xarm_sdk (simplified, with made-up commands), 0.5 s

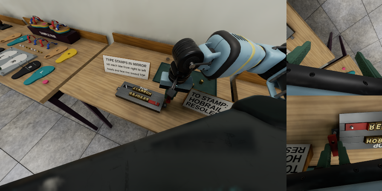R 381 -210 68, 0 1 -100, 51 86 1, 17. L 420 284 313, 0 0 -100, 0 100 0, 110. Base. Head -17 56. Camera 183 -22 439, 53 -17 -83, -30 -95 0
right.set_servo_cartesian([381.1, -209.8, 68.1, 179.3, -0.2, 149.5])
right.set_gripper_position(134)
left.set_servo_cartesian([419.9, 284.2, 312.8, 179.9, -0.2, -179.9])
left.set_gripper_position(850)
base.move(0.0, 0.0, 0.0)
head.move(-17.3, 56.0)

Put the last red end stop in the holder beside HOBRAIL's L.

right.set_servo_cartesian([380.0, -209.4, 68.8, 179.3, -0.1, 149.5])
right.set_gripper_position(3)
left.set_servo_cartesian([418.7, 284.6, 312.9, 179.9, -0.2, -179.9])
base.move(25.8, -7.0, 5.1)
head.move(-17.4, 55.9)
